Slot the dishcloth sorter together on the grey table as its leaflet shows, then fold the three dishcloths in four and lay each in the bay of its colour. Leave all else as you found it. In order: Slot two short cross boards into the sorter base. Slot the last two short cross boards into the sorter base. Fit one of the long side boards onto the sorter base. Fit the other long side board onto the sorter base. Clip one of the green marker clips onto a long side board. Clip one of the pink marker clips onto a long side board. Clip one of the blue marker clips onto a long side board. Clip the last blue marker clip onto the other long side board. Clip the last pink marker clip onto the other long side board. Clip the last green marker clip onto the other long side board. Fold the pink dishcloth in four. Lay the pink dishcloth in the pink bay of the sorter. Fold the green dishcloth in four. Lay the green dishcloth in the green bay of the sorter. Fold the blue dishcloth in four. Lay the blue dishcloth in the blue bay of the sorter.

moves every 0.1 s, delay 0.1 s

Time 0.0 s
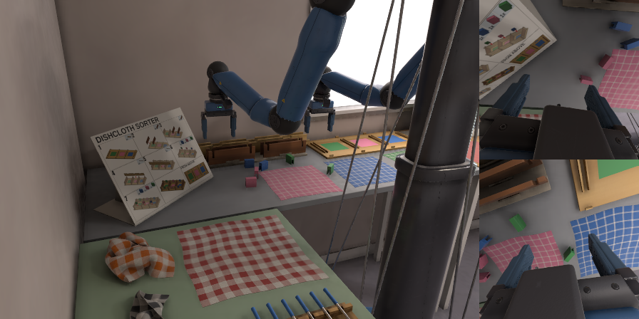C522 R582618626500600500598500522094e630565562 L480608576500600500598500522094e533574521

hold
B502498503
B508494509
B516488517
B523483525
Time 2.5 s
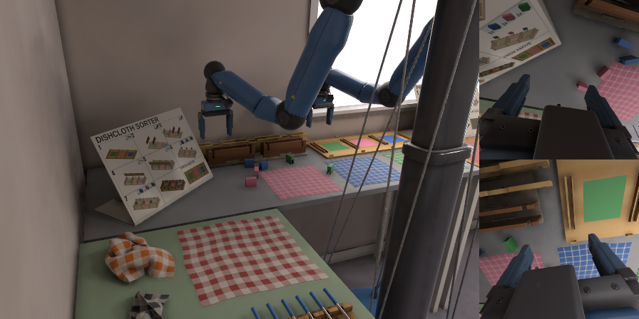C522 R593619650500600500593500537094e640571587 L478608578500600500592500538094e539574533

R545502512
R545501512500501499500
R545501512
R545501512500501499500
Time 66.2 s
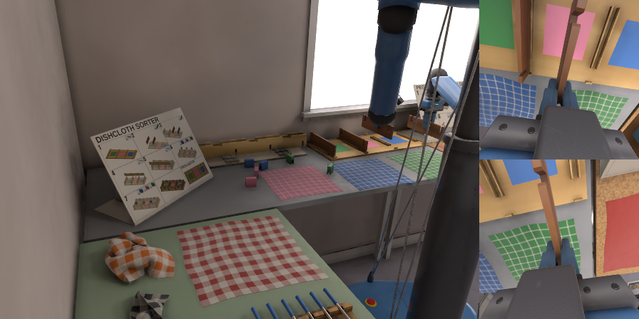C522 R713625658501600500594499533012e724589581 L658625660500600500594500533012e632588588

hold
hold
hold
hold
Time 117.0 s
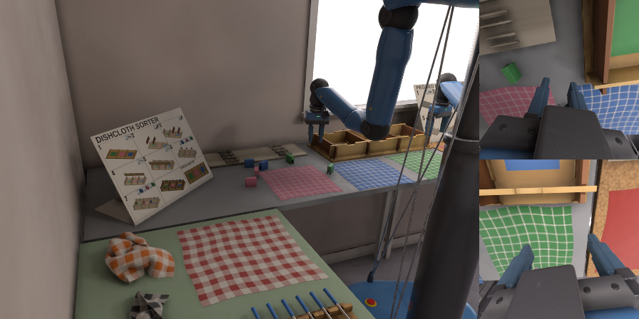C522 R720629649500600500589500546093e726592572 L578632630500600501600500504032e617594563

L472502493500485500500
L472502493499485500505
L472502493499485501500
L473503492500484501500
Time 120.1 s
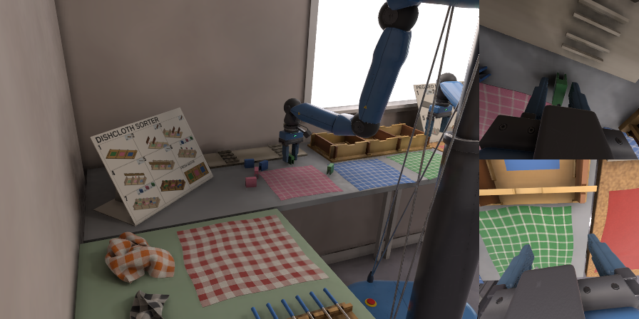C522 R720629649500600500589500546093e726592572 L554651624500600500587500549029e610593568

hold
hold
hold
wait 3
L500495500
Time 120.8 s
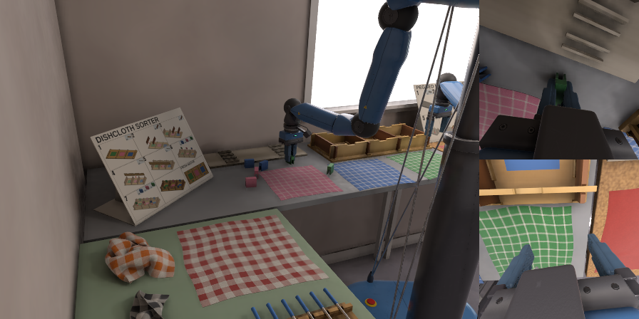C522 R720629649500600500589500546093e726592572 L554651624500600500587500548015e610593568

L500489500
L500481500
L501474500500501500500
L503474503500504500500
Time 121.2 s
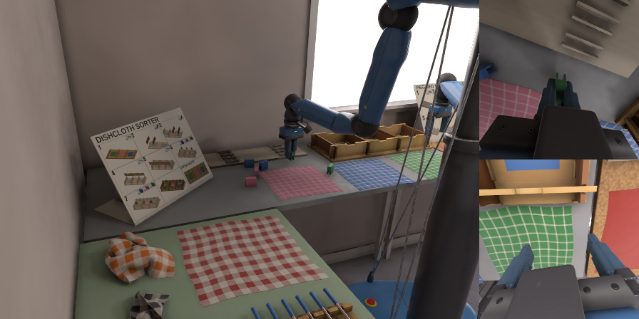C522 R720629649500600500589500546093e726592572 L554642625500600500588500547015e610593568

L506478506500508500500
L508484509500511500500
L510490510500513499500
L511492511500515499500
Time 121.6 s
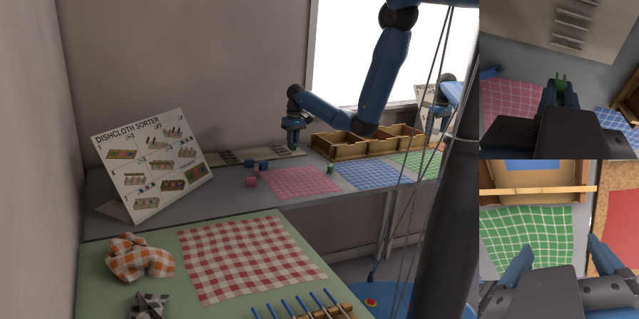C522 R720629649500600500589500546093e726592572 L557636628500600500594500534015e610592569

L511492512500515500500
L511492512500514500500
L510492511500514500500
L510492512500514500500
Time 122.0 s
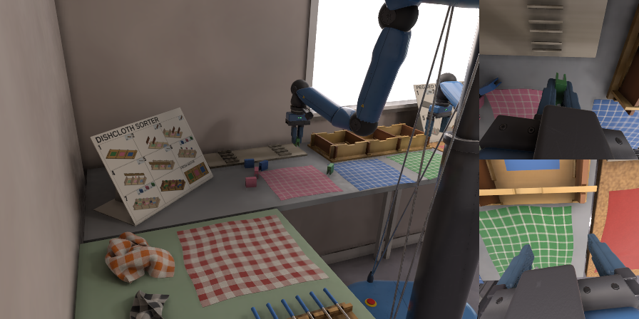C522 R720629649500600500589500546093e726592572 L562632633500600500599500512015e610592571

L511492512500514500500
L512493512500515499500
L512494512500515499500
L513496514500514500500
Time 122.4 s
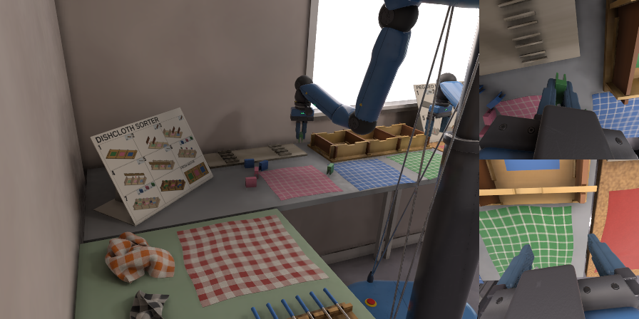C522 R720629649500600500589500546093e726592572 L567629638500600500599500489015e609592574

L516497515501514500500
L517498516501514500500
L517499516500514500500
L517499517500514500500
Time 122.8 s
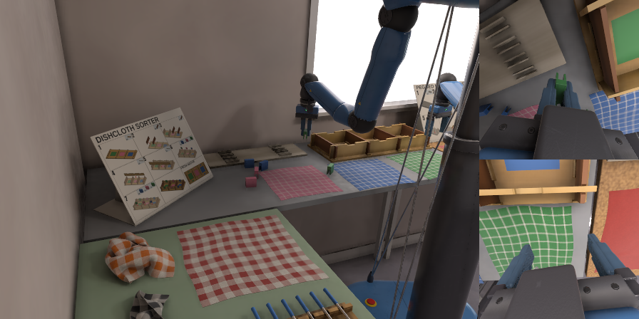C522 R720629649500600500589500546093e726592572 L575629645500600500595500468015e610591577

L517499517500515500500
L517499517500515499500
L517499516500514499500
L517499516500514500500
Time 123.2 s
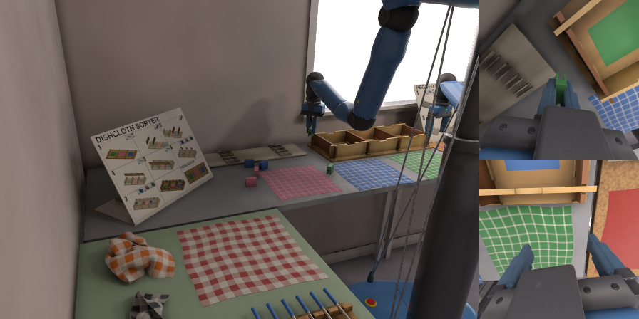C522 R720629649500600500589500546093e726592572 L582628653500600500585499448015e611590581

L517499516501514500500
L517499516501514500500
L517499517500514500500
L517499517500514500500
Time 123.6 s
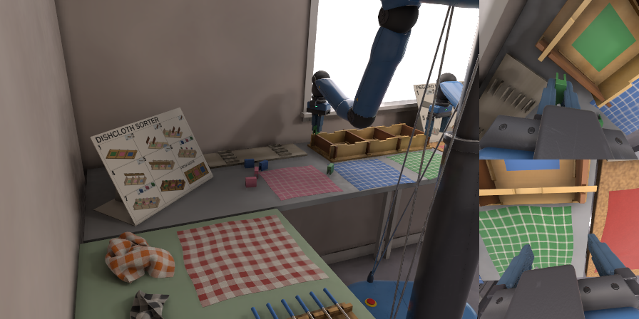C522 R720629649500600500589500546093e726592572 L590628660500600500572500431015e612589586

L517499516500514500500
L516499516500515500500
L516499516500515499500
L517498517501514499500
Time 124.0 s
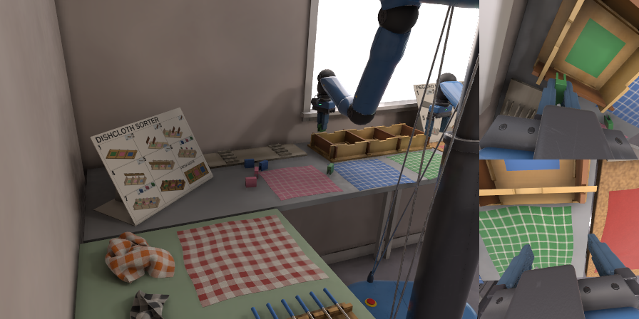C522 R720629649500600500589500546093e726592572 L597628667500600500555499416015e613587591

L517499517501514500500
L517500516500514500500
L517501515500514500500
L516504514500510500500
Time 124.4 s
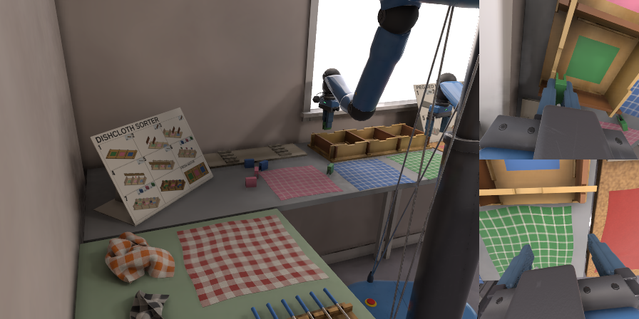C522 R720629649500600500589500546093e726592572 L605628674500600500536500407015e615585597

L514507511500505500500
L510506507
L506504504
hold
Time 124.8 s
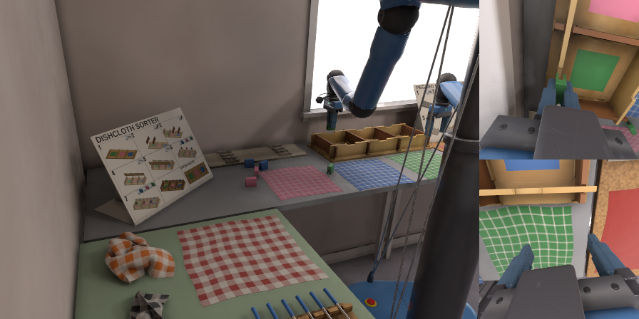C522 R720629649500600500589500546093e726592572 L610631678500600500532500405015e617584599

hold
L500500499
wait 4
L500500500
L500502500
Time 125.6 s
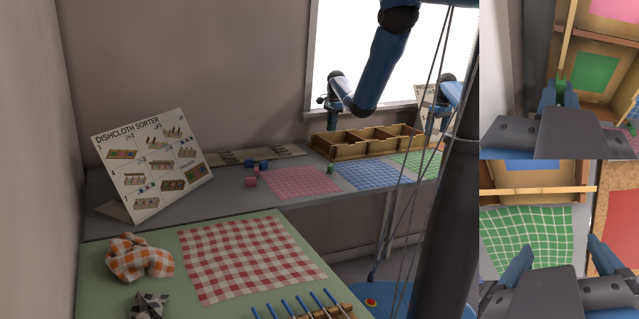C522 R720629649500600500589500546093e726592572 L610631678500600500532500405015e617584599

L499503501501501500500
L499504501
L500505500
L500505500
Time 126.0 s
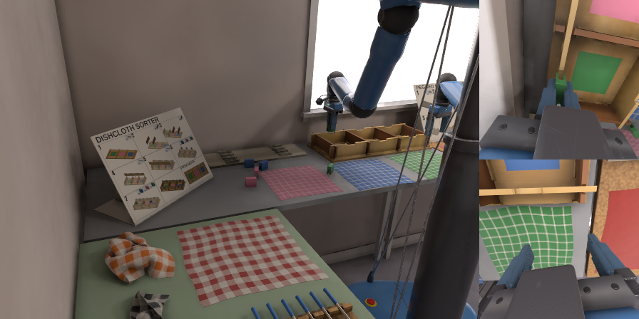C522 R720629649500600500589500546093e726592572 L609633678500600501531500405015e617584599

L500505500
L500505500
L500505500
L500505500
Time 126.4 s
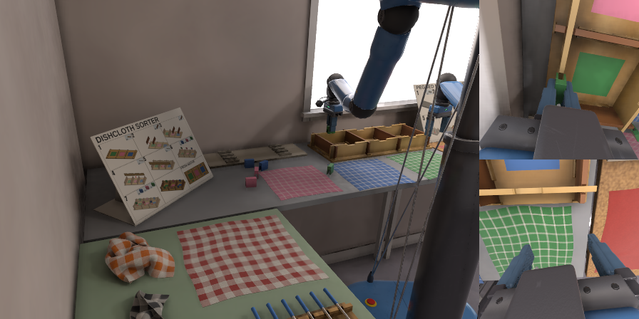C522 R720629649500600500589500546093e726592572 L609635678500600501531500405015e617584599

L500505499
L500505499
L500505500
L500506500
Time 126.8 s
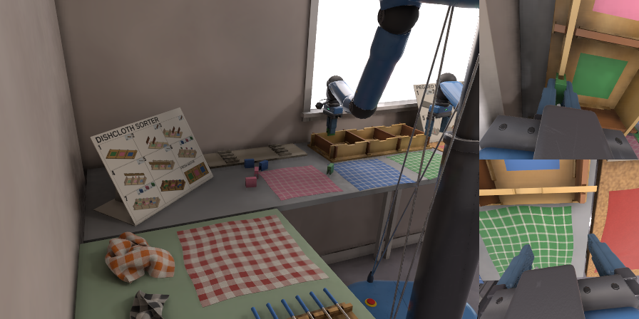C522 R720629649500600500589500546093e726592572 L609637678500600501531500405015e617584598

L500505500
L500505500
L500505500
L500505500
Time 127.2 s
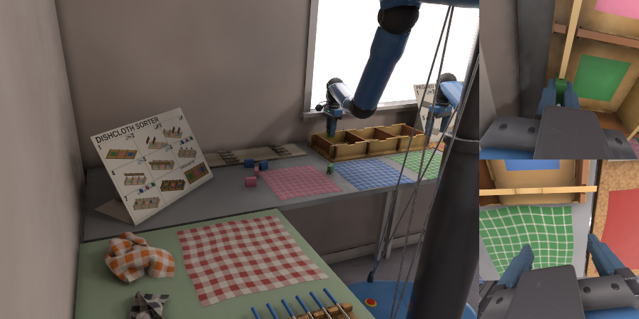C522 R720629649500600500589500546093e726592572 L609640678500600501531500405015e617584598

L500504500
hold
L500505500
hold
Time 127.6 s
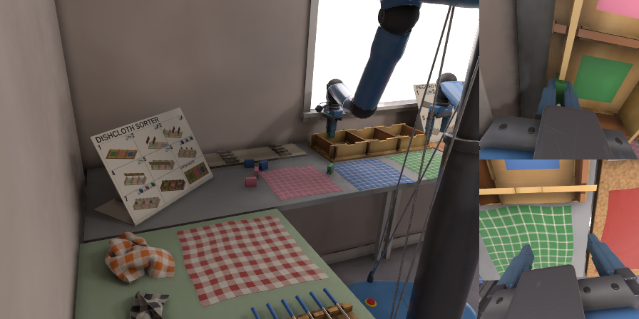C522 R720629649500600500589500546093e726592572 L609640678500600501531501405015e617584598

hold
L500503499
L500501499
L500499500
L500497500
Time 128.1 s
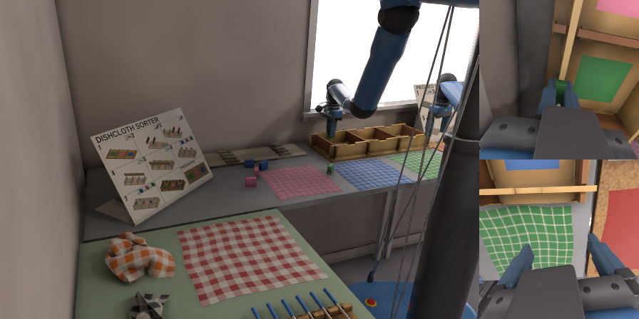C522 R720629649500600500589500546093e726592572 L609640678500600501531500405015e617584598

hold
hold
hold
L500499500
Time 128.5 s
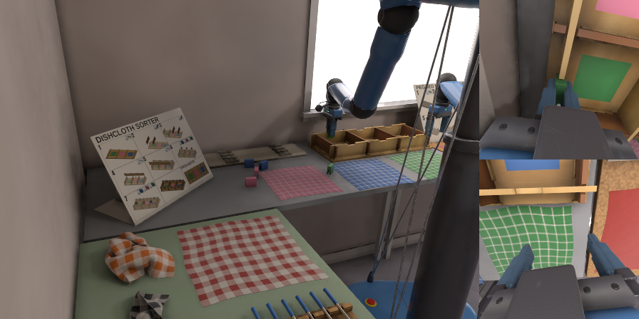C522 R720629649500600500589500546093e726592572 L609640678500600501531501405015e617584598

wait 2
L500502499
L500504499
L500504500
L500504500
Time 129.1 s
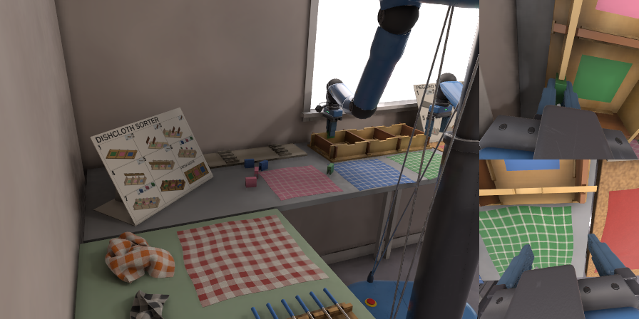C522 R720629649500600500589500546093e726592572 L609640678500600501531501405015e617584598

hold
hold
hold
L500501501
hold
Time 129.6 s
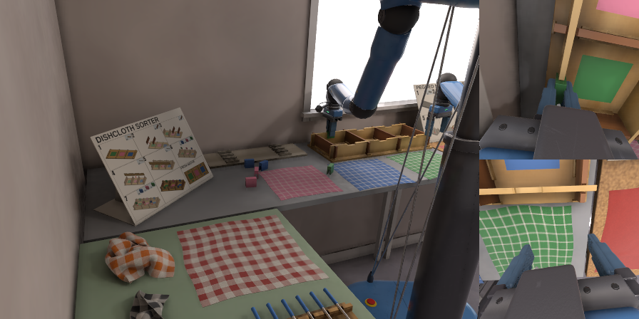C522 R720629649500600500589500546093e726592572 L609640678500600501531501405015e617584598

hold
hold
L500500500
hold
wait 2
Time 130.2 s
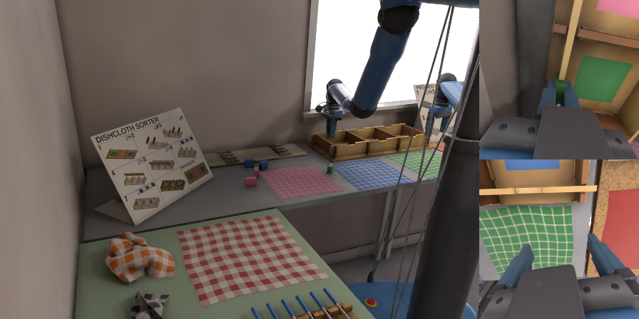C522 R720629649500600500589500546093e726592572 L609640678500600500531500405015e617584598

hold
L500500500500500500515
hold
hold
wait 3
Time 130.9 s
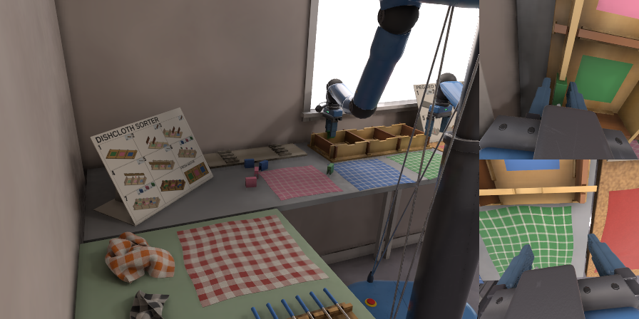C522 R720629649500600500589500546093e726592572 L609640678500600500531500405030e617584598

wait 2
L500497499
L500493498
L499484497
L496477495
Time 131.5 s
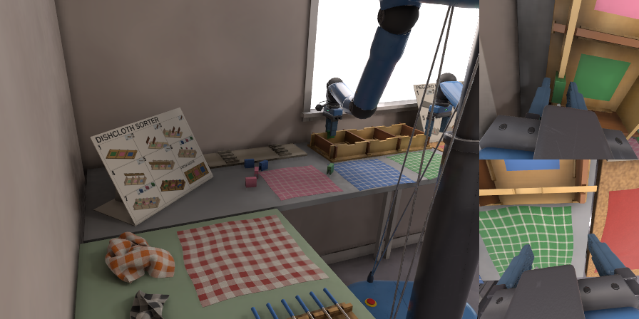C522 R720629649500600500589500546093e726592572 L609637678500600501531500405030e617584598

L487480487
L477488478
L471494472499499500500
L469497469
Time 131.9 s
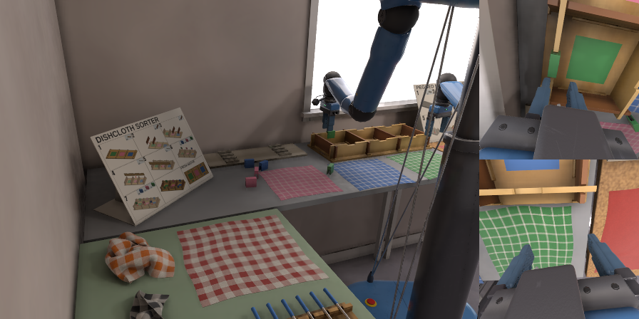C522 R720629649500600500589500546093e726592572 L600631669500600500531500405030e614587592

L468499468
L468500469
L469499469500499501500
L469499468
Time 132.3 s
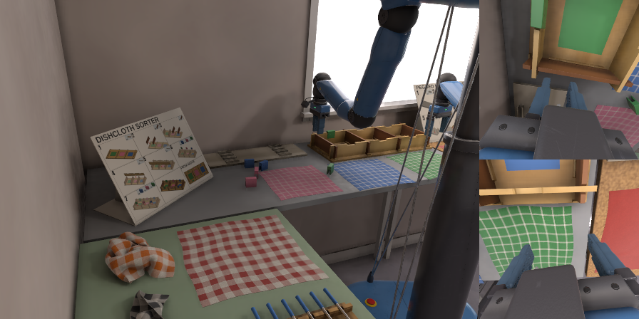C522 R720629649500600500589500546093e726592572 L586630656500600501532500405030e612590582

L470500467499500500500
L471501467499501500500
L471502466
L472502466500501500503
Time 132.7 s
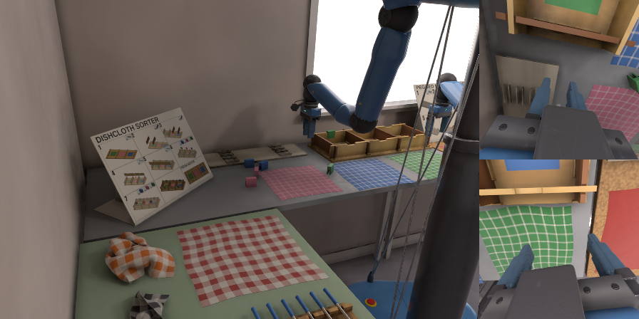C522 R720629649500600500589500546093e726592572 L571631639500600500532500405030e611592574

L472502466500502500500
L472502465499502501500
L471502465499502501500
L472502466
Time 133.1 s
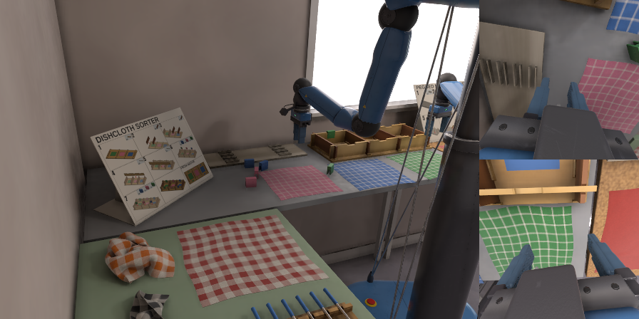C522 R720629649500600500589500546093e726592572 L560632626500600500529500404033e611593568

L472502466500501500500
L471502466500501501500
L471502466500502501500
L472502466499502500503
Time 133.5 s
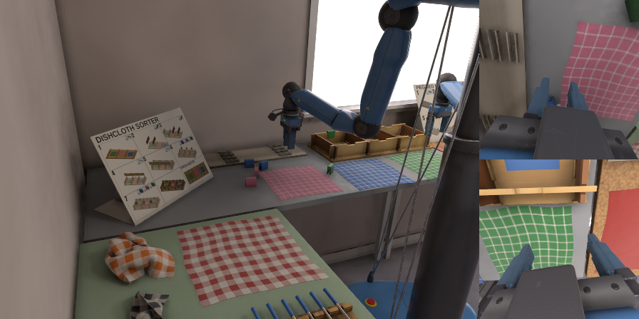C522 R720629649500600500589500546093e726592572 L547633611500600501527501404033e610593565

L472501466
L472501466500501501500
L471502466500502501500
L471502465
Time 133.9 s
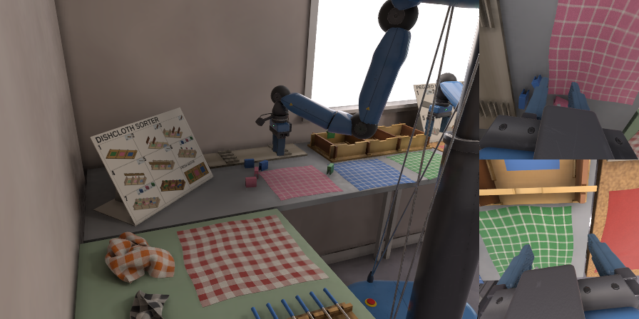C522 R720629649500600500589500546093e726592572 L535633596500600501524501403036e606592564

L472502465499501500500
L472502466499502500500
L472502466
L471501466500501501500
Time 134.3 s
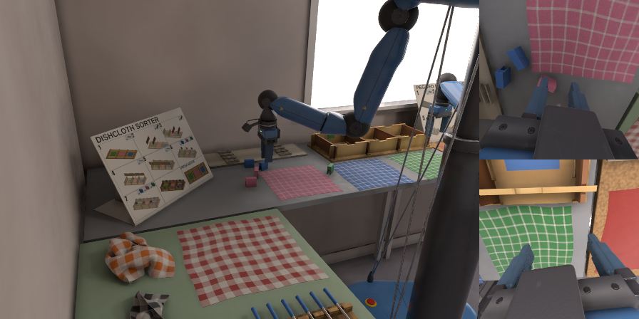C522 R720629649500600500589500546093e726592572 L522634581501600500522500403036e598591563

L472502467500502501500
L475505470
L482510478
L490513488
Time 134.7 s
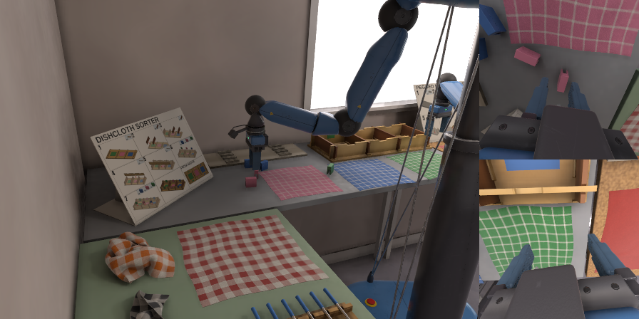C522 R720629649500600500589500546093e726592572 L511637569500600500521500402036e590589560

L496512495
L499508498
L500504500
hold
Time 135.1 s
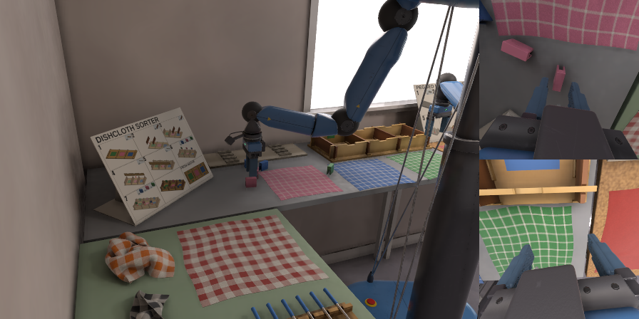C522 R720629649500600500589500546093e726592572 L510641567500600500521500402036e590589560

hold
hold
L500501500500501500500
L500503500
L500507500500501500500
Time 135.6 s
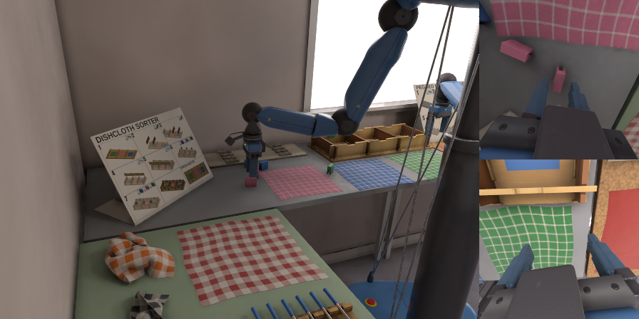C522 R720629649500600500589500546093e726592572 L510642567500600500520500402036e590589560

L499511499500502500500
L499513499500502500500
L499514499500502500500
L500513500500502500500
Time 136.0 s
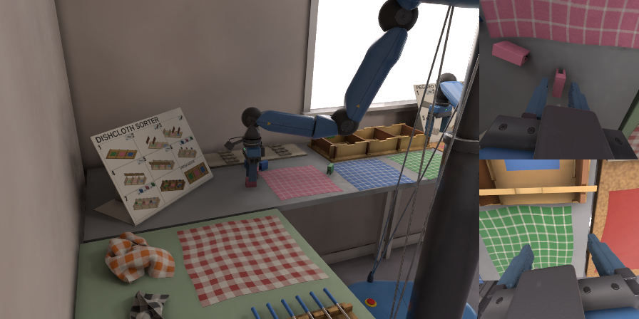C522 R720629649500600500589500546093e726592572 L510647567500600500517500401036e589588560

L500509500500502501500
L500506500
L500504500
hold
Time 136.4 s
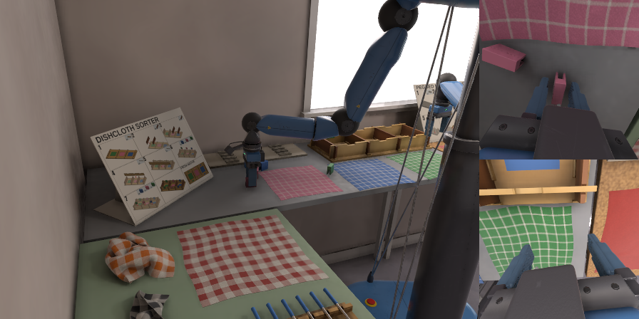C522 R720629649500600500589500546093e726592572 L510651567500600500515500401036e590589560

hold
hold
L500500500500500500464
hold
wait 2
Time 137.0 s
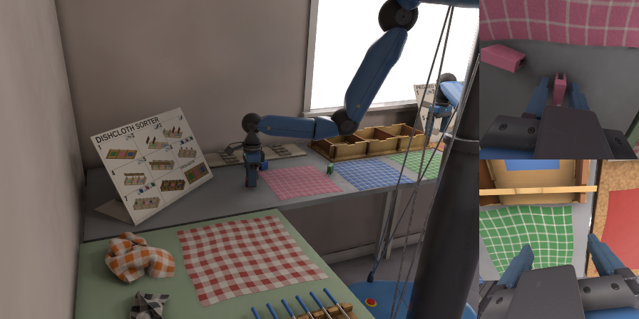C522 R720629649500600500589500546093e726592572 L510651567500600500515500401025e590589560

hold
hold
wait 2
L500495499
L500489500
